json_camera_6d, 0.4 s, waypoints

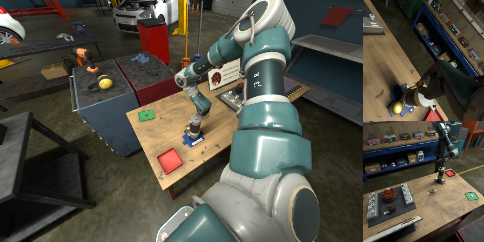R 114 -40 671, 1 65 76, 86 38 -34, 4, tips 14 33 124, 16 58 126, 6 45 63, -10 43 55, -22 42 51. Base. Head -38 50. Camera 1552, 0 -64 -77
{"arm": {"position": [0.114, -0.040, 0.671], "rotation": [0.509, -0.658, 0.555, 0.861, 0.381, -0.338], "gripper": 0.004, "thumb": [0.014, 0.033, 0.124], "index": [0.016, 0.058, 0.126], "middle": [0.006, 0.045, 0.063], "ring": [-0.010, 0.043, 0.055], "little": [-0.022, 0.042, 0.051]}, "base": [0.000, 0.000, 0.000], "head": [-0.664, 0.874]}

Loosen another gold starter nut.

{"arm": {"position": [0.113, -0.041, 0.672], "rotation": [0.981, -0.147, 0.129, 0.196, 0.749, -0.633], "gripper": 0.012, "thumb": [0.015, 0.026, 0.124], "index": [0.015, 0.067, 0.125], "middle": [0.006, 0.043, 0.066], "ring": [-0.010, 0.041, 0.059], "little": [-0.022, 0.041, 0.054]}, "base": [0.000, 0.000, 0.000], "head": [-0.661, 0.873]}
